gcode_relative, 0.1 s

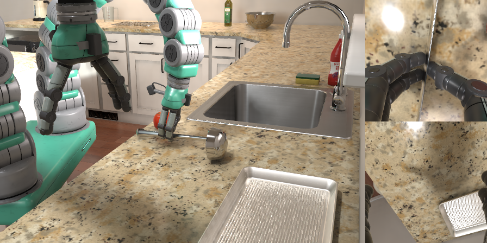R 368 -472 1146, 0 0 -100, 61 79 0, 126, tips 0 -75 146, 12 74 147, -12 74 147. L 451 -35 935, -20 6 -98, 28 96 0, 0, tips 0 7 143, 12 -8 146, -12 -9 146. Camera 573 -1098 1360, -7 94 -34, 100 7 -2

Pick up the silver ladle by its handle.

T2 G91 G1 X0.0 Y0.0 Z1.5
